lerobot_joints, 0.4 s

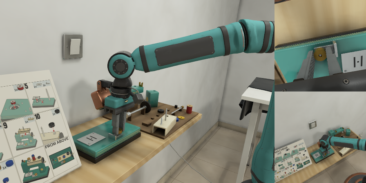R joints -36 -5 113 0 72 29, 484 314 65, 0 0 -100, -13 99 0, 25. Base. Camera -19 846 405, 61 -75 -27, -76 -65 7
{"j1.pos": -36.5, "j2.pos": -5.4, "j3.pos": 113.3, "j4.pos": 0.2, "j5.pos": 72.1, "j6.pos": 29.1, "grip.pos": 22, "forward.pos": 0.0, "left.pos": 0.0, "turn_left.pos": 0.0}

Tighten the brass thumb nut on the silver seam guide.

{"j1.pos": -36.5, "j2.pos": -5.5, "j3.pos": 113.5, "j4.pos": 0.0, "j5.pos": 71.7, "j6.pos": 30.9, "grip.pos": 14, "forward.pos": 0.0, "left.pos": 0.0, "turn_left.pos": 0.0}
